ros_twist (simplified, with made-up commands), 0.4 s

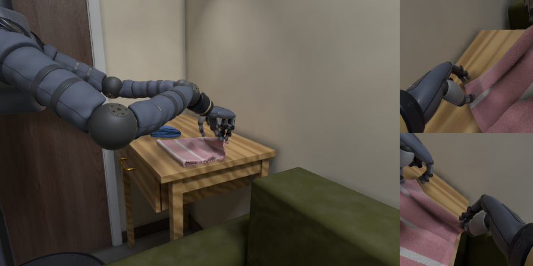R 669 -199 877, 27 3 -96, 96 12 27, 0, tips 15 32 124, 25 45 124, 6 46 125, -10 43 56, -22 42 51. L 714 -3 830, 5 -2 -100, -94 35 -5, 40, tips 15 -19 125, 24 -74 126, 6 -75 126, -10 -40 66, -22 -39 60. Base. Camera 218 -963 1144, 41 87 -28, 91 -42 0

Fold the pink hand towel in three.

right_twist: {linear: {x: -0.001, y: 0.000, z: 0.001}, angular: {x: 0.00, y: 0.00, z: 0.00}}
right_gripper: {position: 0.000}
right_thumb: {thumb_x: 0.000, thumb_y: 0.000, thumb_z: 0.000}
right_index: {index_x: 0.000, index_y: 0.000, index_z: 0.000}
right_middle: {middle_x: 0.000, middle_y: 0.000, middle_z: 0.000}
right_ring: {ring_x: 0.000, ring_y: 0.000, ring_z: 0.000}
right_little: {little_x: 0.000, little_y: 0.000, little_z: 0.000}
left_twist: {linear: {x: -0.002, y: -0.005, z: -0.042}, angular: {x: 0.00, y: 0.00, z: 0.00}}
left_gripper: {position: 0.040}
left_thumb: {thumb_x: 0.000, thumb_y: 0.000, thumb_z: 0.000}
left_index: {index_x: 0.000, index_y: 0.000, index_z: 0.000}
left_middle: {middle_x: 0.000, middle_y: 0.000, middle_z: 0.000}
left_ring: {ring_x: 0.000, ring_y: 0.000, ring_z: 0.000}
left_little: {little_x: 0.000, little_y: 0.000, little_z: 0.000}
cmd_vel: {linear: {x: 0.000, y: 0.000}, angular: {z: 0.000}}
